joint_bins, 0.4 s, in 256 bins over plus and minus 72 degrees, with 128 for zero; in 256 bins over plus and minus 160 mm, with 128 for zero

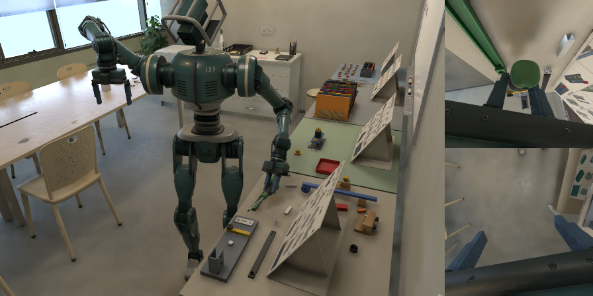R joints -20 138 37 107 -45 84 -142, 390 -253 485, 0 0 -100, 0 100 0, 110. L joints -45 25 18 124 -132 42 131, 296 333 72, 65 -20 -73, 55 79 27, 33. Torso joints 495. Base. Camera 1547 382 925, -87 -17 -46, -18 98 -3

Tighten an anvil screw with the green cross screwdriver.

128 128 128 128 128 128 128 255 154 155 106 135 119 144 110 57 127 128 128 128
